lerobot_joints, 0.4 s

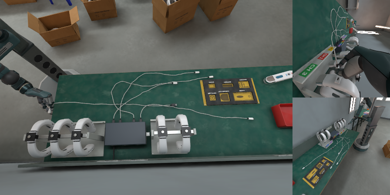R joints -87 46 117 -42 -60, 111 593 179, 55 51 -67, -66 75 3, 1, tips 16 35 124, 16 57 126, 6 45 63. Torso joints 716. Base. Camera -24 1198 989, -26 -21 -94, -55 83 -3
{"j1.pos": -87.2, "j2.pos": 46.0, "j3.pos": 117.0, "j4.pos": -42.2, "j5.pos": -60.3, "grip.pos": 1, "thumb_x.pos": 15.5, "thumb_y.pos": 34.7, "thumb_z.pos": 124.2, "index_x.pos": 16.4, "index_y.pos": 57.3, "index_z.pos": 126.2, "middle_x.pos": 6.5, "middle_y.pos": 44.9, "middle_z.pos": 62.9, "t1.pos": 716.0, "forward.pos": 0.0, "left.pos": 0.0, "turn_left.pos": 0.0}

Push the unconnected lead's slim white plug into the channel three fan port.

{"j1.pos": -85.7, "j2.pos": 47.0, "j3.pos": 114.5, "j4.pos": -40.7, "j5.pos": -60.5, "grip.pos": 0, "thumb_x.pos": 16.6, "thumb_y.pos": 47.5, "thumb_z.pos": 120.2, "index_x.pos": 18.4, "index_y.pos": 43.6, "index_z.pos": 121.5, "middle_x.pos": 6.5, "middle_y.pos": 44.9, "middle_z.pos": 62.8, "t1.pos": 716.0, "forward.pos": 0.0, "left.pos": 0.0, "turn_left.pos": 0.0}
